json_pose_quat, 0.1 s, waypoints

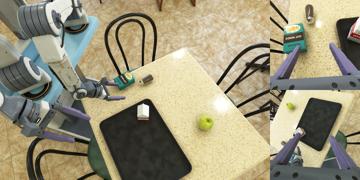R 561 -300 1058, 59 10 -80, -37 -85 -38, 80. L 564 -26 796, 49 49 -72, 70 -71 0, 80. Camera 799 -353 1569, -18 41 -89, 95 30 -6
{"right": {"position": [0.561, -0.300, 1.058], "rotation": [0.131, -0.917, 0.243, -0.287], "gripper": 0.080}, "left": {"position": [0.564, -0.026, 0.796], "rotation": [0.142, -0.858, -0.352, -0.345], "gripper": 0.080}}

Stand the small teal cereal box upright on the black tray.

{"right": {"position": [0.561, -0.299, 1.058]}, "left": {"position": [0.526, 0.006, 0.793], "rotation": [0.129, -0.863, -0.399, -0.281]}}
